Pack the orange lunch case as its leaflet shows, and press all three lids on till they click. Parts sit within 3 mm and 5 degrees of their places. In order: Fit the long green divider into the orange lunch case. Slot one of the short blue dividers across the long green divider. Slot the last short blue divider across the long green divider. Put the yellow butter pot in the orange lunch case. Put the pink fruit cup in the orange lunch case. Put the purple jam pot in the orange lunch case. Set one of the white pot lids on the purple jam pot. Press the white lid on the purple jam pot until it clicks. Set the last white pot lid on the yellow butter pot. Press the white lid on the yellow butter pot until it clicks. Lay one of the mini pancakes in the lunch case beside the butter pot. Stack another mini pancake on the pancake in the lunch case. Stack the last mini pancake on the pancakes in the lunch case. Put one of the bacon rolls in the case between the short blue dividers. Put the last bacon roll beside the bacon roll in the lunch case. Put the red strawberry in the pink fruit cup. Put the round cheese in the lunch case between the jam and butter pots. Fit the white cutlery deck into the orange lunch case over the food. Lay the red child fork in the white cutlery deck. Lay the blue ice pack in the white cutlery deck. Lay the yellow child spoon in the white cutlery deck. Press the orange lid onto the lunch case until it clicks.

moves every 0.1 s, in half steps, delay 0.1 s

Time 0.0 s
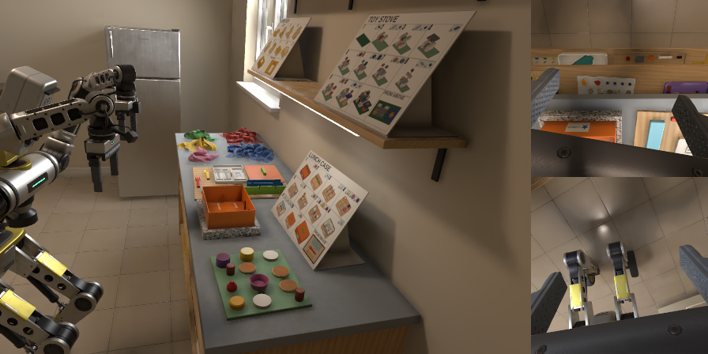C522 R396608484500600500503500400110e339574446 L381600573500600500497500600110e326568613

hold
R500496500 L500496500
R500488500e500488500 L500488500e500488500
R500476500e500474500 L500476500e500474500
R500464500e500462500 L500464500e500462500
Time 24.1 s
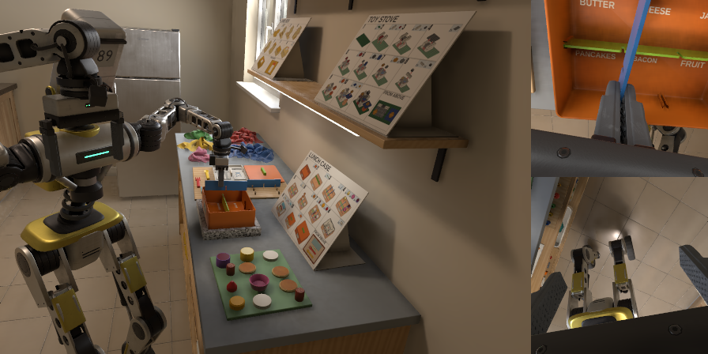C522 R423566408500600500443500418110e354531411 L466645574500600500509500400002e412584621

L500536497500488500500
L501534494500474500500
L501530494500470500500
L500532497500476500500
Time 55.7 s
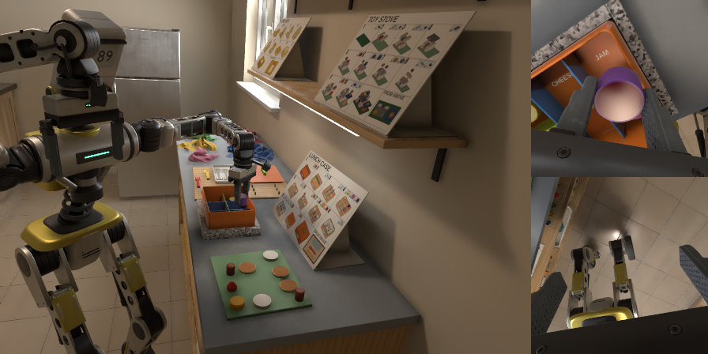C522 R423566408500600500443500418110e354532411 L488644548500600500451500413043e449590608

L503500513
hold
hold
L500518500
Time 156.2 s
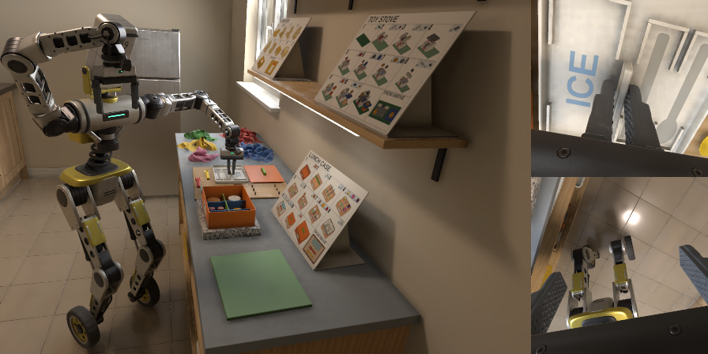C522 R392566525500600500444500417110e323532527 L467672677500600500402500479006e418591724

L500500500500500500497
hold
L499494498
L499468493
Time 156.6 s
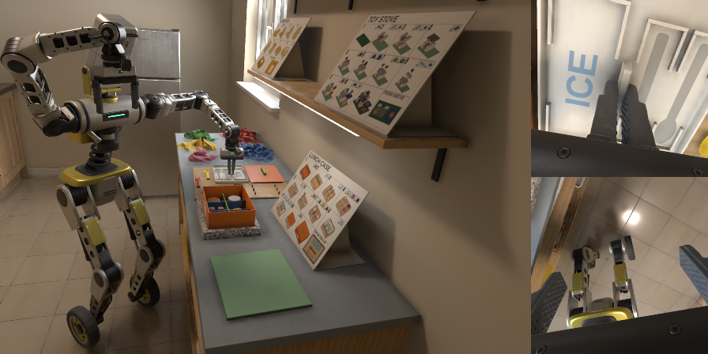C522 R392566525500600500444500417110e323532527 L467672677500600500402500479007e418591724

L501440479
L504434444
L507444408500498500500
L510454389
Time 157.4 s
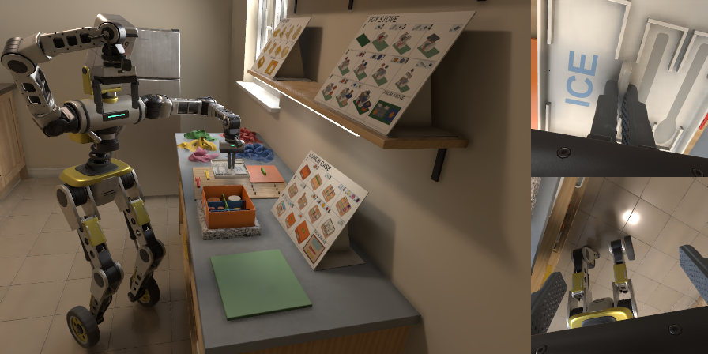C522 R392566525500600500444500417110e323532527 L469652644500600501403500477007e436598704

L509464381499498498500
L509466381499498498500
L508470383498498501500
L508478380498498501500
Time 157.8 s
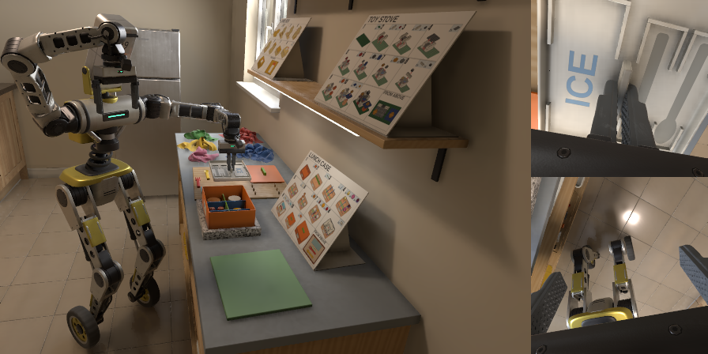C522 R392566525500600500444500417110e323532527 L471645618500600500403500476007e446600681

L508486377
L508494377499498498500
L507498378
L510500379
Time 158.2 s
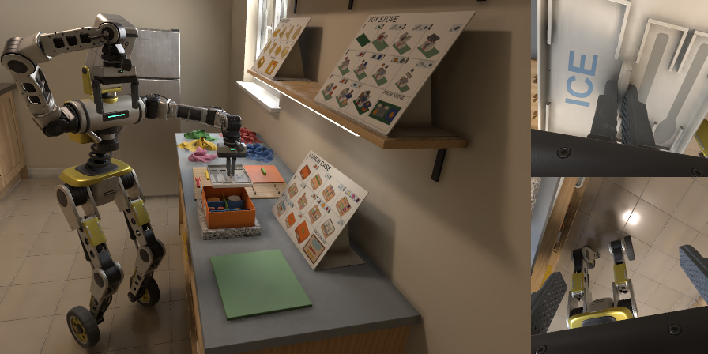C522 R392566525500600500444500417110e323532527 L473642592499600500403500474007e448598655

L509500381499498498500
L508500403
L506500429
L506500462
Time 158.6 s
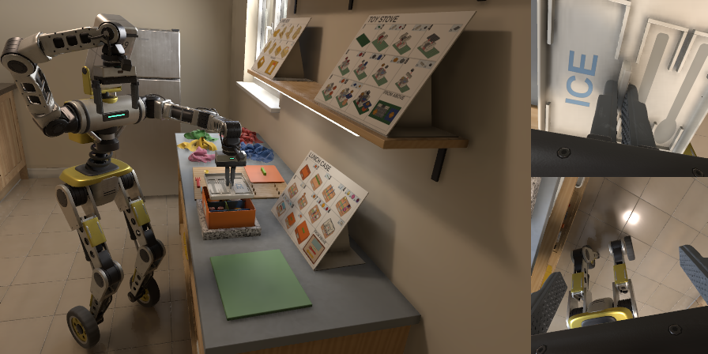C522 R392566524500600500444500417110e323532527 L475642569500600500404500473007e441594630

hold
hold
hold
L500500500
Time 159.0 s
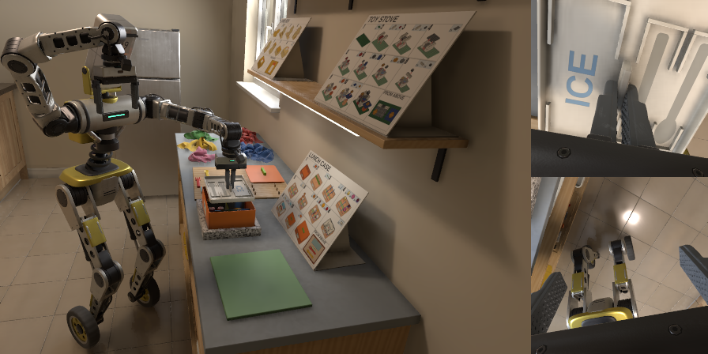C522 R392566525500600500444500417110e323532527 L475642566500600500404500473007e440594628

hold
L500508500
L498526501
L500542503
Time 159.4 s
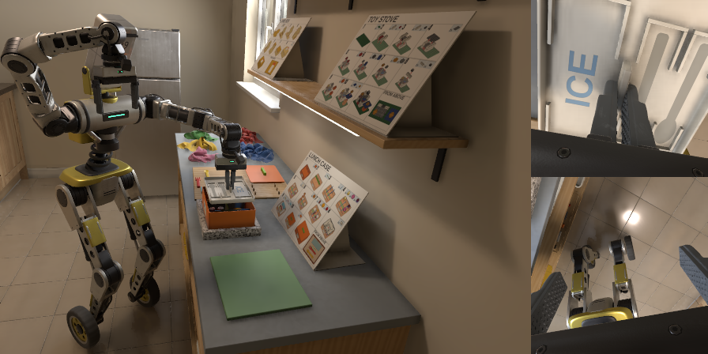C522 R392566525500600500444500417110e323532527 L475645566500600500404500473007e440595629

L501550502
L500550500
L499542498
L500530500
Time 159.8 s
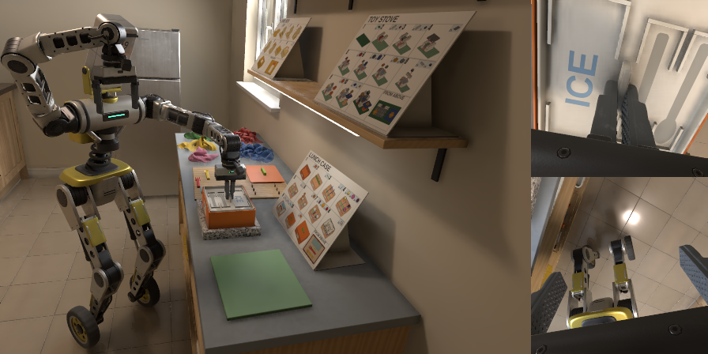C522 R392566525500600500444500417110e323532527 L475655566500600500404500473007e439600629

L500522500
L500514500
hold
hold
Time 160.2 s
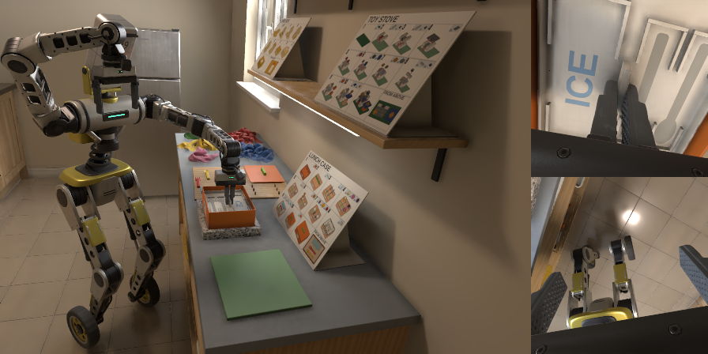C522 R392566525500600500444500417110e323532527 L475658566500600500404500473007e439602628

L500502500500500500514
hold
hold
hold
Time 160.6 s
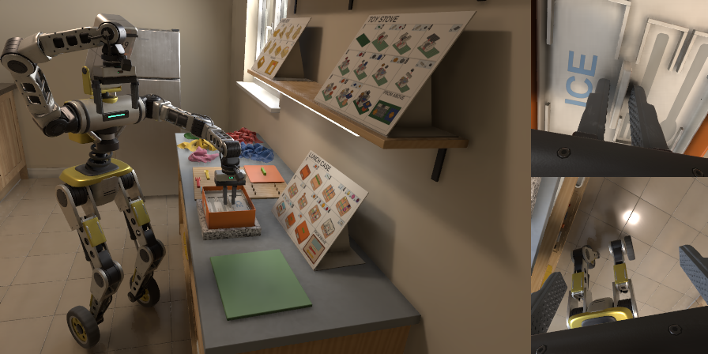C522 R392566525500600500444500417110e323532527 L475659566500600500404500473021e439602628

L500484500
L500454500
L494434512
L482432532
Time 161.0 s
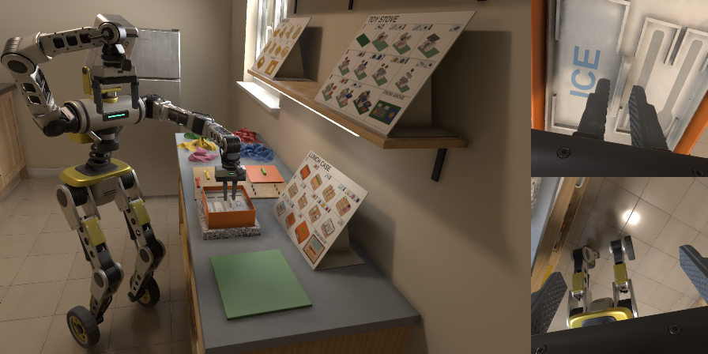C522 R392566524500600500444500417110e323532527 L475650567500600500404500473021e440598630

L470452556
L458482576
L449508590501502502520
L445520598
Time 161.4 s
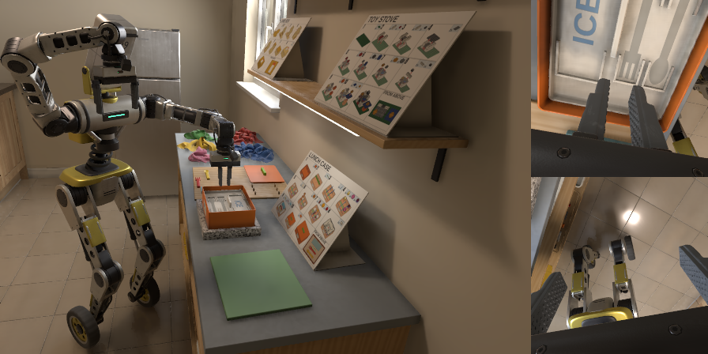C522 R392566525500600500444500417110e323532527 L466645582501600500403501474026e447599651

L443526603501502502500
L441530604
L441532604500502503500
L441530604
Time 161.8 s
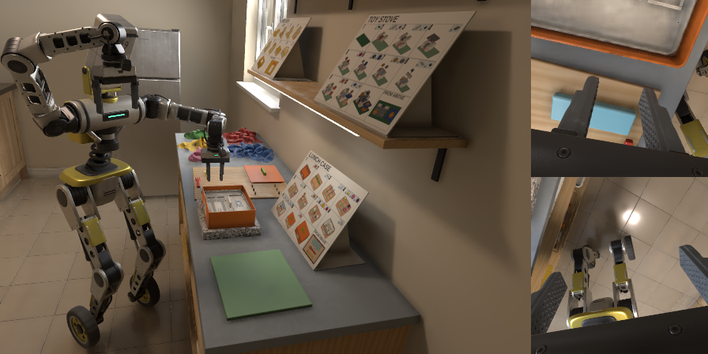C522 R392566525500600500444500417110e323532527 L454650604501600500403501475041e447604675

L442530605501502502500
L441530604
L441530604501502502500
L443530603
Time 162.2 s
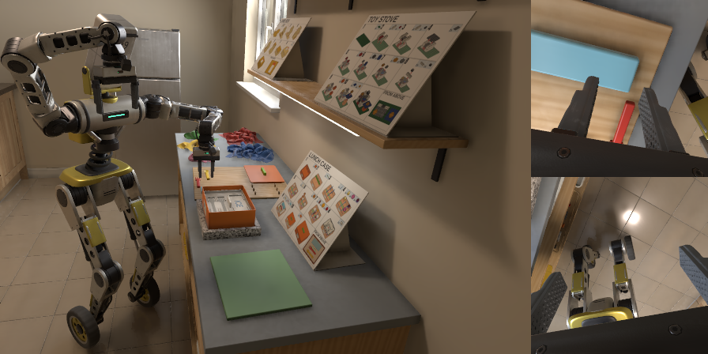C522 R392566525500600500444500417110e323532527 L441657626501600500403501476041e439603698

L445528596501502502500
L456522577
L470516553
L485508527
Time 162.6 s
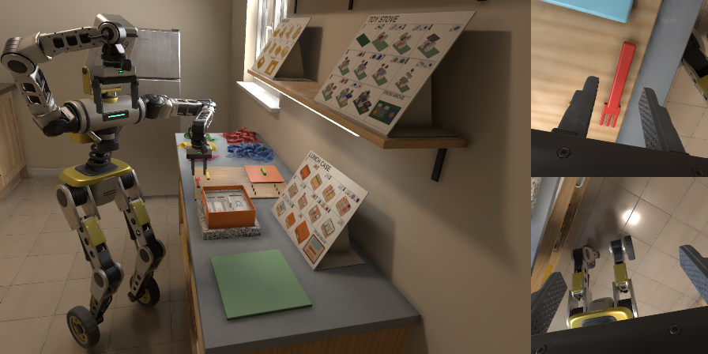C522 R392566525500600500444500417110e323532527 L432661643500600500403500477041e428598714

hold
hold
L503520500500502500495
L502538503
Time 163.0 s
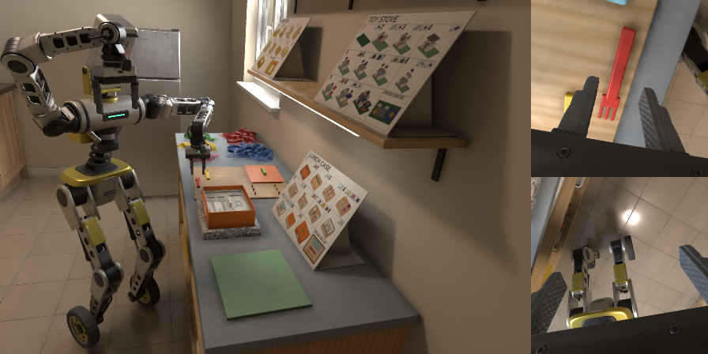C522 R392566525500600500444500417110e323532527 L431663644500600500402500478036e428598715

L502546503500502500495
L501542502
L500532500
L500522500
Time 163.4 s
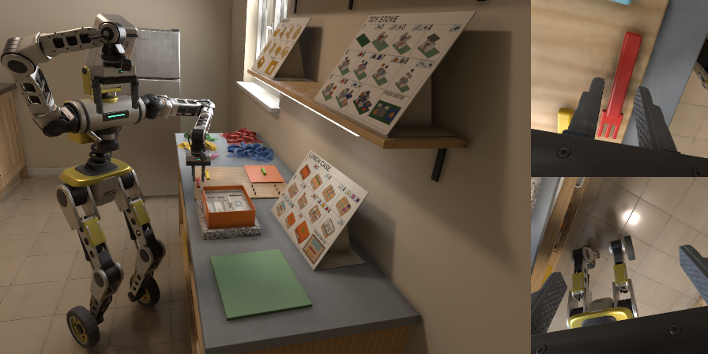C522 R392566525500600500444500417110e323532527 L432672645500600500402500479031e428600714

hold
L500502500500500500495
L500500500
L500500500500500500495
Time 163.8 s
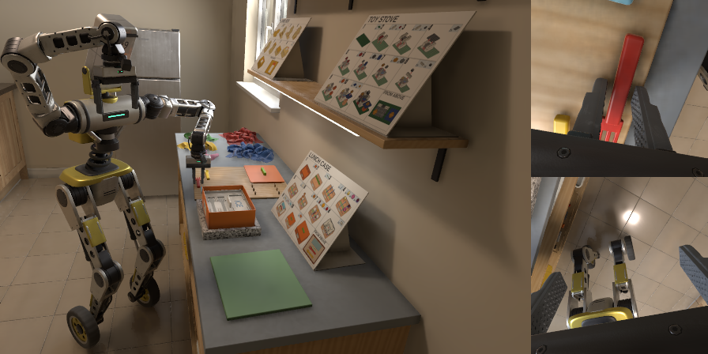C522 R392566525500600500444500417110e323532527 L432673644500600500402500479026e428601714

hold
L500500500500500500495
hold
L500494500500500500497
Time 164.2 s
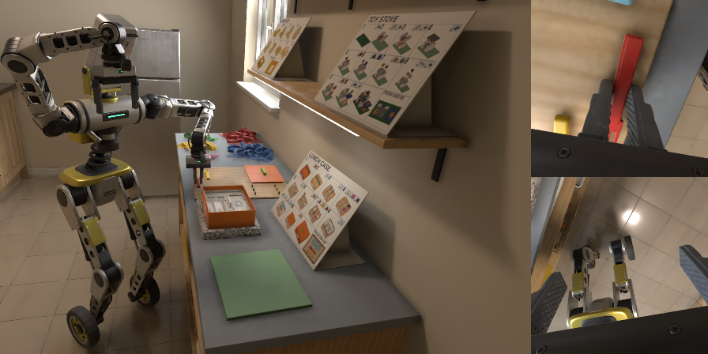C522 R392566525500600500444500417110e323532527 L432673644500600500402500479016e428601714

L504470495
L508444484500500500497
L520438457e528500468
L533442429500498500500e548512438
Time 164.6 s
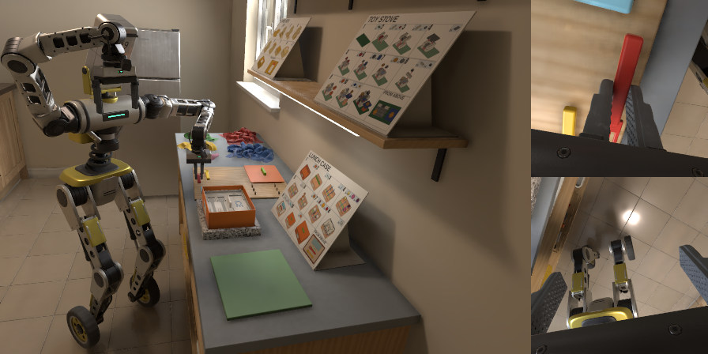C522 R392566525500600500444500417110e323532527 L434664640500600500402500479015e431600711

L541450410e556518416
L544456403500498500500e555514404
L545460402500498500500e548508402
L545460402500498500500e538508399
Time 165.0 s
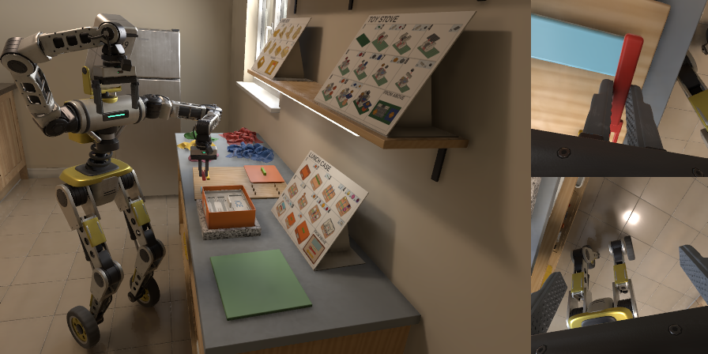C522 R392566525500600500444500417110e323532527 L443654620500600500403500477015e442603692

L547464400500498500500e530504396
L546470399e523496396
L547478398499498498500e516490397
L549486396
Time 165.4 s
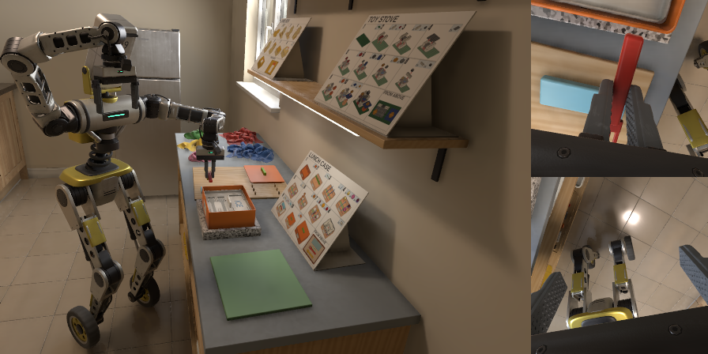C522 R392566525500600500444500417110e323532527 L453647598499600500403499476015e448602669

L550494395499498498500
L550500395499496498500
L550502398
L546502403
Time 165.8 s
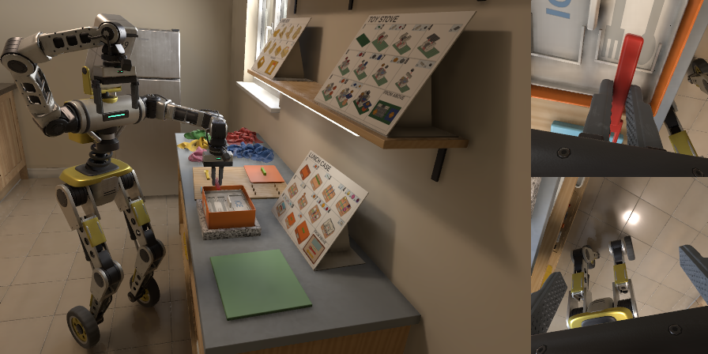C522 R392566525500600500444500417110e323532527 L464646575499600500404499474015e446600644

L539502419
L532502440500498497500
L520502467
hold
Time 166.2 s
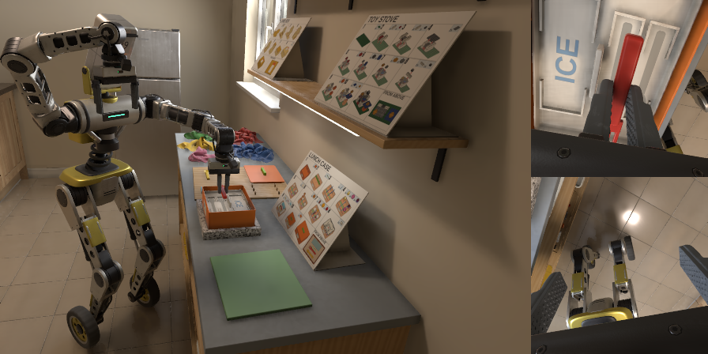C522 R392566524500600500444500417110e323532527 L470646562499600501404500473015e438596626

hold
hold
hold
hold
hold
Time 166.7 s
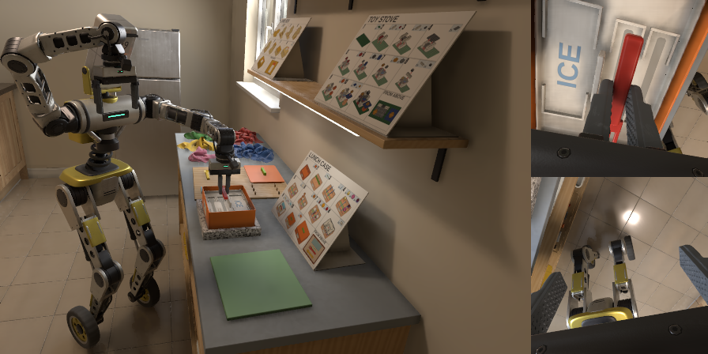C522 R392566525500600500444500417110e323532527 L470646562500600500404500473015e438596626

L501502502
hold
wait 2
L500520500504500502500
L500538500510500503500
